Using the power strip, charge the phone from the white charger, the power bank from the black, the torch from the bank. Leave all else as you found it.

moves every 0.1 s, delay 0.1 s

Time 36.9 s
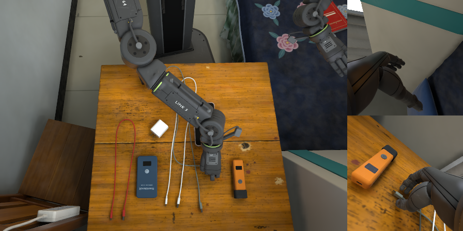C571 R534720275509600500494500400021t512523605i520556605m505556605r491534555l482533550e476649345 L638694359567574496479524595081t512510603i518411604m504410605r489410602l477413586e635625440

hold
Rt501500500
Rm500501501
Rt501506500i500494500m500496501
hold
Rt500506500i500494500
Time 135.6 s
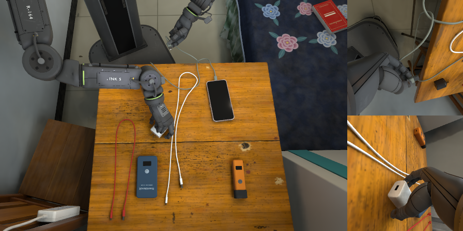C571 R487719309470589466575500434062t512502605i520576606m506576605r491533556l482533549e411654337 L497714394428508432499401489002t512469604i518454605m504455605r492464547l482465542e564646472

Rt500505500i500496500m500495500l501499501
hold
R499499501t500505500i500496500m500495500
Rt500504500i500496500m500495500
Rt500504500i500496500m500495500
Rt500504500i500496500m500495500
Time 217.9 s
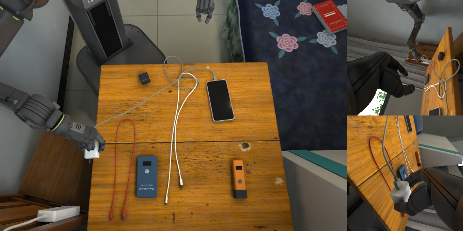C571 R435700287506585448600499509036t513515604i520564606m506564605r492536547l481536543e346671342 L527689402486556418577558526012t513478604i513443605m505464562r492466555l482467550e516700501

R455545470498507501500
R456546474498507501500 L500500501
R458544478498506501500
R462540481498506501500
R468533485
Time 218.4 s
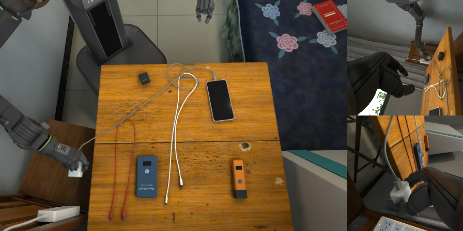C571 R416720274500584445600500500036t513515604i520564606m506564605r492536547l481536543e341670347 L527689402486556418578558526012t513478604i513443605m505464562r492466555l482467550e516700501

R476526489499504501500
R485515494
hold
hold
R499500500499500501500
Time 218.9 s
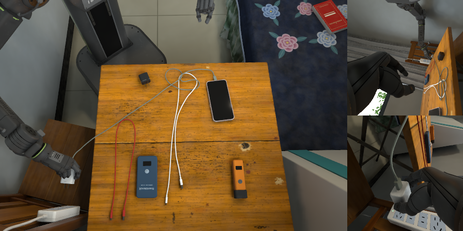C571 R408728270497583445600500496036t513515604i520564606m506564605r492536547l481536543e340673349 L527689402486556418577558526012t513478604i513443605m505464562r492466555l482467550e516700501

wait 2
R500499501500500500500
hold
R500499500
R500499495
R500499490
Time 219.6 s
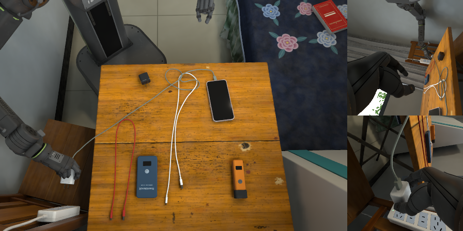C571 R408728270497583444600501496036t513515604i520564606m506564605r492536547l481536543e340673349 L527689402486556418578558526012t513478604i513443605m505464562r492466555l482467550e516700501

R500499483
R501499477500499500500
R501499474
R502499475
R501499479501499499500
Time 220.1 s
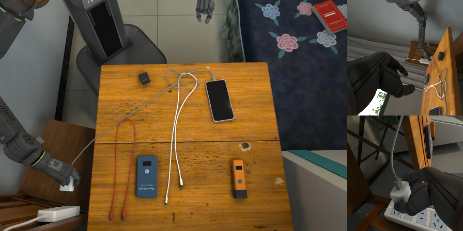C571 R408729263497583445600501496036t513515604i520564606m506564605r492536547l481536543e345678346 L527689402486556418578558526012t513478604i513443605m505464562r492466555l482467550e516700501

R501499484
R501499490
hold
hold
hold
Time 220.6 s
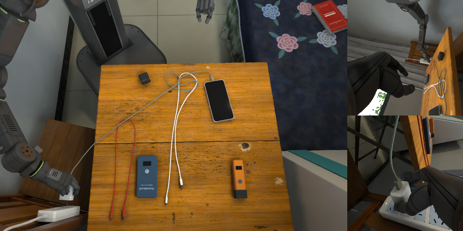C571 R409729257498584446600500497036t513515604i520564606m506564605r492536547l481536543e351681343 L527689402486556418578558526012t513478604i513443605m505464562r492466555l482467550e516700501

R499499500
hold
hold
R499499500
R499498499
R499498498
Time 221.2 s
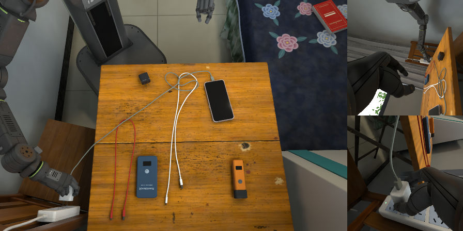C571 R408729256498584446600500497036t513515604i520564606m506564605r492536547l481536543e352681343 L527689402486556418577558526012t513478604i513443605m505464562r492466555l482467550e516700501

R499498497
R499499496
R499499496
R499499496
R499500496
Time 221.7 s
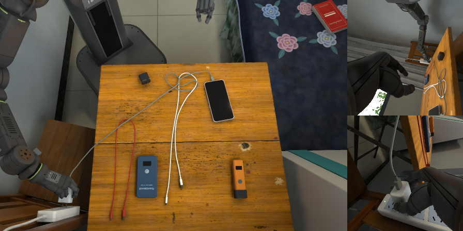C571 R408728255498584446600500497036t513515604i520564606m506564605r492536547l481536543e353681343 L527689402486556418577558526012t513478604i513443605m505464562r492466555l482467550e516700501

R500500495
R500499495
Rt502535488i499481495
R499499497
hold
